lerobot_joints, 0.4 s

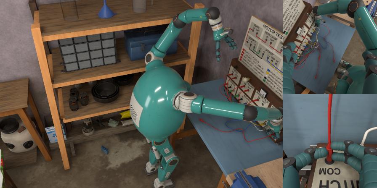R joints 93 69 -110 64 113 -51 -81, 587 -456 54, 21 -1 -98, 1 100 -1, 4, tips 0 -12 130, 12 9 131, -12 10 131. L joints 159 31 -75 65 -46 85 -79, 281 -174 612, 27 -46 -85, -93 -34 -11, 126, tips 0 75 145, 12 -74 147, -12 -74 147. Torso joints 477. Base. Camera -620 -1098 1350, 29 70 -66, 92 -38 0
{"right_j1.pos": 93.3, "right_j2.pos": 68.7, "right_j3.pos": -109.6, "right_j4.pos": 64.5, "right_j5.pos": 113.0, "right_j6.pos": -51.3, "right_j7.pos": -80.6, "right_grip.pos": 3, "right_thumb_x.pos": 0.0, "right_thumb_y.pos": -11.8, "right_thumb_z.pos": 129.7, "right_index_x.pos": 11.5, "right_index_y.pos": 9.3, "right_index_z.pos": 130.7, "right_middle_x.pos": -11.5, "right_middle_y.pos": 10.1, "right_middle_z.pos": 131.3, "left_j1.pos": 158.6, "left_j2.pos": 31.5, "left_j3.pos": -75.2, "left_j4.pos": 65.4, "left_j5.pos": -46.4, "left_j6.pos": 84.7, "left_j7.pos": -79.0, "left_grip.pos": 100, "left_thumb_x.pos": 0.0, "left_thumb_y.pos": 75.1, "left_thumb_z.pos": 145.4, "left_index_x.pos": 11.5, "left_index_y.pos": -74.1, "left_index_z.pos": 146.5, "left_middle_x.pos": -11.5, "left_middle_y.pos": -74.1, "left_middle_z.pos": 146.5, "t1.pos": 477.3, "forward.pos": 0.0, "left.pos": 0.0, "turn_left.pos": 0.0}

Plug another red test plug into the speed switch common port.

{"right_j1.pos": 91.7, "right_j2.pos": 65.3, "right_j3.pos": -107.8, "right_j4.pos": 57.7, "right_j5.pos": 114.9, "right_j6.pos": -52.7, "right_j7.pos": -84.0, "right_grip.pos": 0, "right_thumb_x.pos": 0.0, "right_thumb_y.pos": 5.1, "right_thumb_z.pos": 118.7, "right_index_x.pos": 11.5, "right_index_y.pos": -3.2, "right_index_z.pos": 123.2, "right_middle_x.pos": -11.5, "right_middle_y.pos": -5.4, "right_middle_z.pos": 122.9, "left_j1.pos": 158.2, "left_j2.pos": 31.0, "left_j3.pos": -75.4, "left_j4.pos": 64.5, "left_j5.pos": -46.4, "left_j6.pos": 84.8, "left_j7.pos": -79.6, "left_grip.pos": 100, "left_thumb_x.pos": 0.0, "left_thumb_y.pos": 75.1, "left_thumb_z.pos": 145.4, "left_index_x.pos": 11.5, "left_index_y.pos": -74.1, "left_index_z.pos": 146.5, "left_middle_x.pos": -11.5, "left_middle_y.pos": -74.1, "left_middle_z.pos": 146.5, "t1.pos": 477.3, "forward.pos": 0.0, "left.pos": 0.0, "turn_left.pos": 0.0}
